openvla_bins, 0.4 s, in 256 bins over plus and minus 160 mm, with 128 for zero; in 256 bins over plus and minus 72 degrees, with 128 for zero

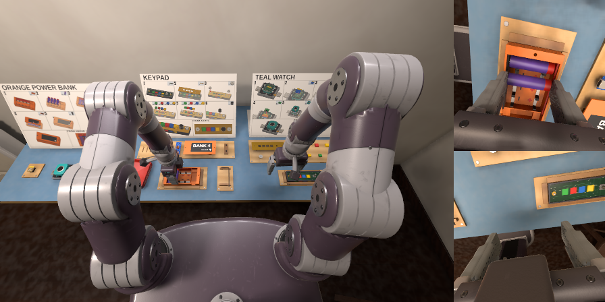R 210 70 733, 0 54 84, 100 -5 3, 94. L -217 98 832, 0 54 84, -1 -84 54, 64. Base. Camera 796, 0 -54 -84

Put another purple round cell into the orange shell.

128 128 128 128 128 128 255 128 129 129 128 128 128 215 128 128 128
